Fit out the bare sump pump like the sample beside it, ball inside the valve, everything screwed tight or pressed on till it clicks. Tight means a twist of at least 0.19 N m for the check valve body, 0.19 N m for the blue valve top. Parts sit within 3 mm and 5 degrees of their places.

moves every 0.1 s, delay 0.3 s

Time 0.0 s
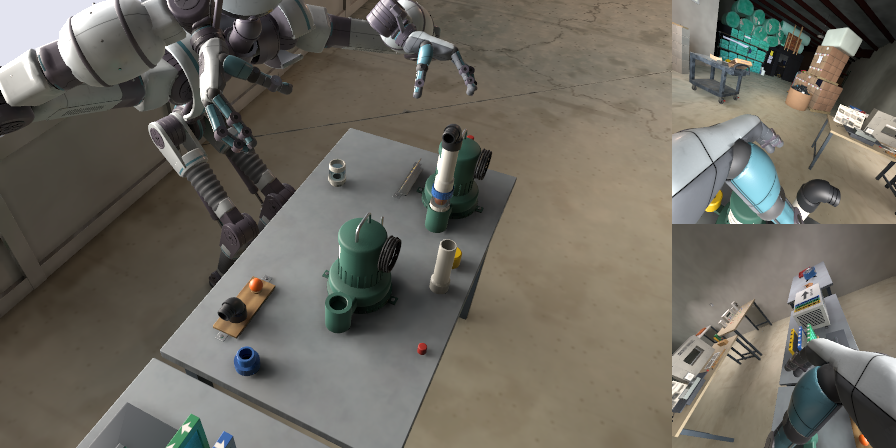C545 R471642468583551477458528413119t521486652i530630654m506630655e335650485 L573685563514562423401503485119t521513652i530370654m506370654e576715690

hold
R500498500 L500498500
R499494501e497490504 L500494500e498507492
R499488501e495481507 L500488501e496509487
R499482501e494474509 L499483501e495505486
R499479501e494470509 L499479501e495499486
R499474500e494466510 L499474500e495495484
R500470500e495463511 L500471499500500499500e496492483
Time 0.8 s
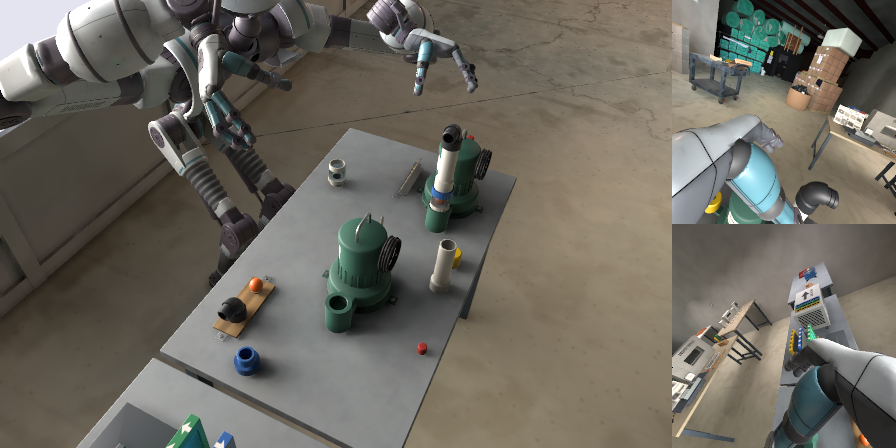C545 R471639468583551477459528413119t521486652i530630654m506630655e333644487 L573682563514562423401503485119t521513652i530370654m506370654e575717686

R500473500e496467510 L500473499e496490486
R500477501e496471508 L500477500e496489489
R500480500499500499500e496474507 L500480500e496488493
R500479500e496473507 L500479500e496488493
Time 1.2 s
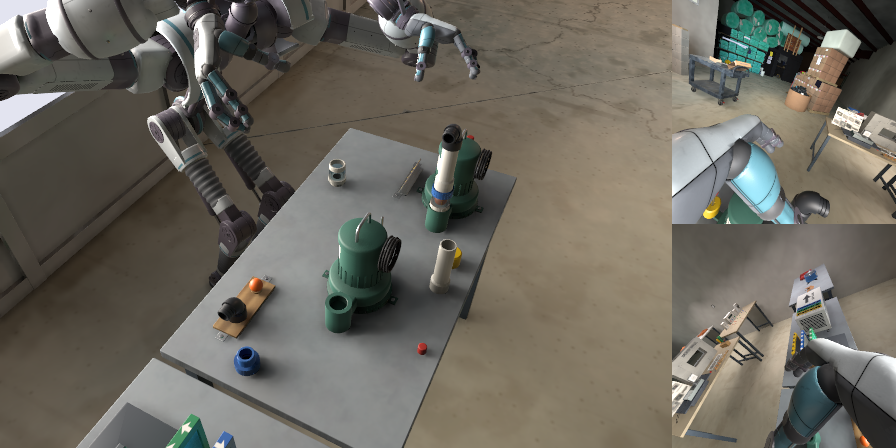C545 R471628468583551477459528413119t521486652i530630654m506630655e331630491 L573671563514562423401504485119t521513652i530370654m506370654e573714679

R499478500e497472507 L500477500e496487492
R499477500e497471507 L500477500e496486493
R500477500e497470507 L500477500e496486493
R500478500e497470507 L500478500e495485494
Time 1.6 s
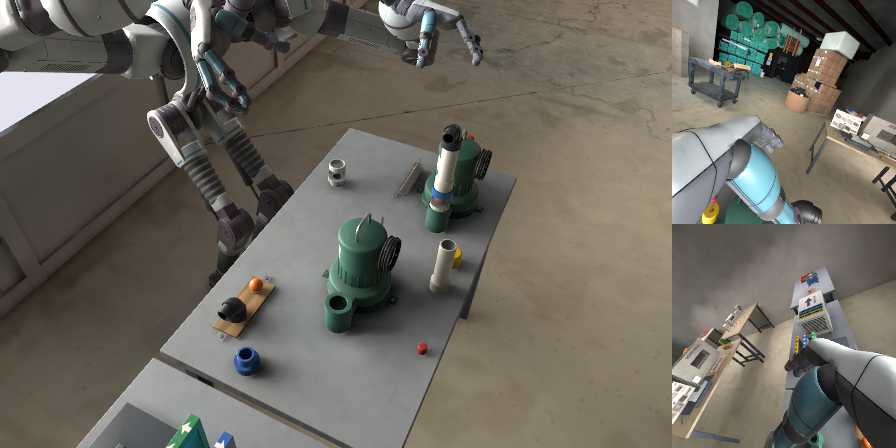C545 R471619468583550476459527413119t521486652i530630654m506630655e330618494 L573662564514562423401504485119t521513652i530370654m506370654e572709676

R500477500e497470507 L500478500e495485495
R499477500e497470508 L500477500e495484494
R499477501e497470508 L500477500e494485495
R499477501e497468508 L500476500e494484494
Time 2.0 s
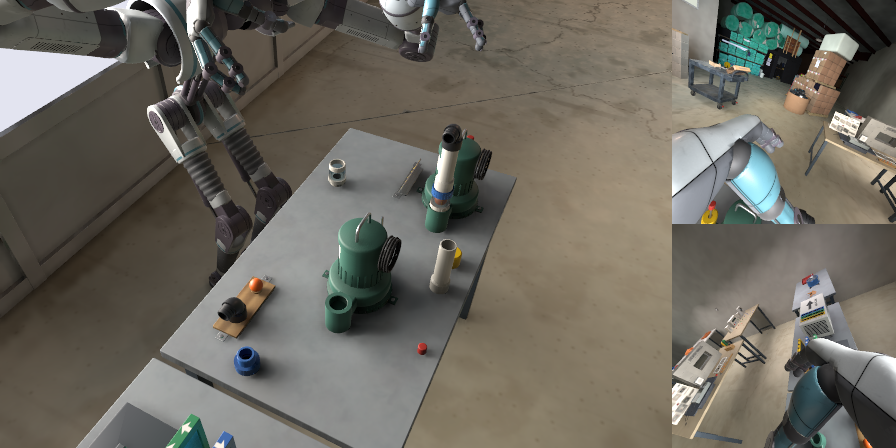C545 R471610468583550476459527413119t521486652i530630654m506630655e328606497 L573653564514562423401504485119t521513652i530370654m506370654e570703673

R500476501e497467509 L499476500e493484495
R499476500e497466510 L499476500499500500500e492484495
R499478500e497466510 L500478500e491485496
R500478500e497465511 L500478500e490485495
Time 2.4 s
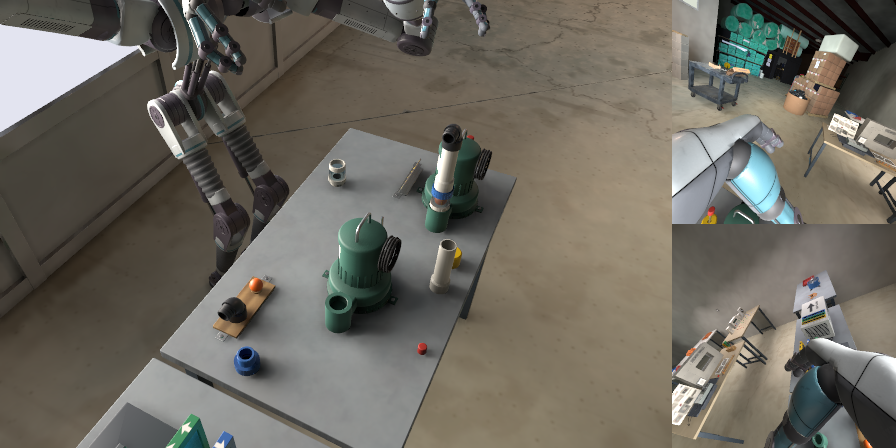C545 R471600469583550476459527413119t521486652i530630654m506630655e327593500 L573643564514562423401504485119t521513652i530370654m506370654e567696671

R500479500e497465511 L500479500e489486495
R500481500e497463511 L500482500e487488495
R501484499e498463511 L501485500e485490497
R502490498e499466510 L501491499501500500500e484495497
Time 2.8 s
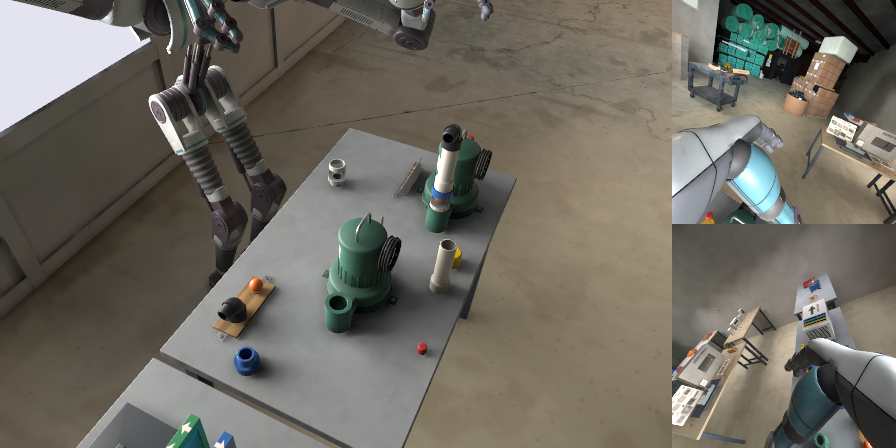C545 R471591469583550476459527413119t521486652i530630654m506630655e326579505 L573633564514561422401504485119t521513652i530370654m506370654e563690669

R502497498501500501500e501476507 L502498499e486502493
R502502498e502489504 L501503498501499501500e491508491
R501503498 Le497506493
L500498499
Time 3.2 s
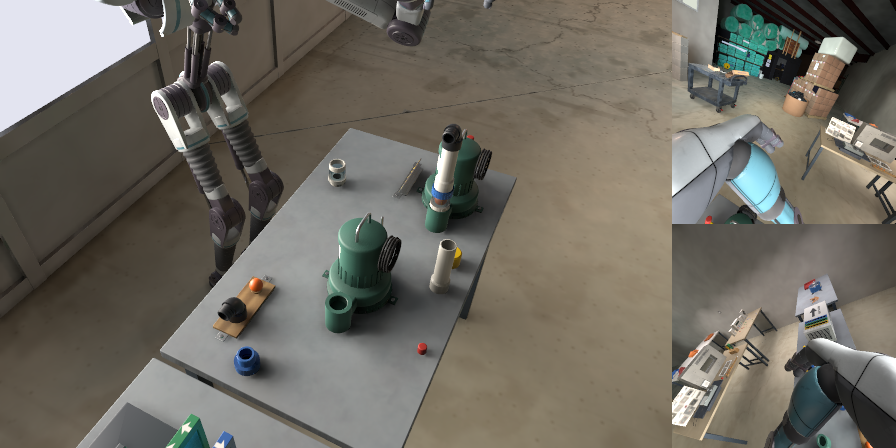C545 R471585468583550476459527413119t521486652i530630654m506630655e325566509 L573628564514562423401504485119t521513652i530370654m506370654e557688667

hold
hold
hold
B501497500
